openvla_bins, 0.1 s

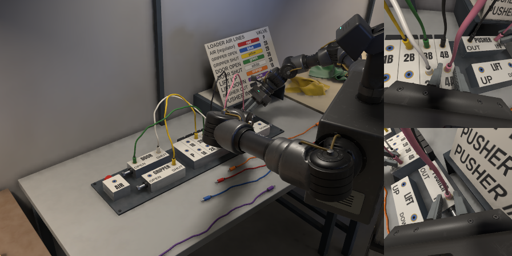R 249 -80 1892, -67 72 17, -32 -49 81, 26. L 136 34 1714, -24 17 96, 95 -17 27, 26. Base. Camera 1002, 0 -85 -53

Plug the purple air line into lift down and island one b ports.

132 123 125 129 129 127 61 129 129 119 126 128 129 61 128 128 128
